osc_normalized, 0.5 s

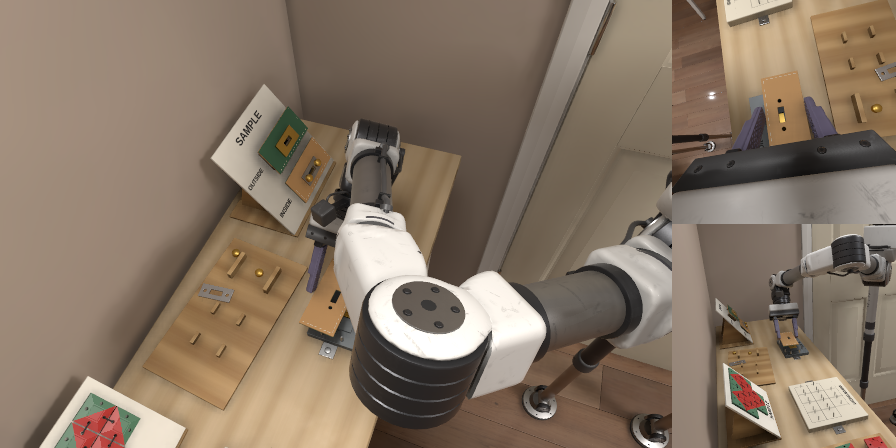R 648 26 66, 14 66 -74, 98 -17 3, 55. Camera 521 345 715, 19 -55 -81, -97 -24 -6

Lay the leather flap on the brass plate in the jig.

[-0.082, -0.080, -0.069, -0.008, 0.021, 0.048, 0.09]
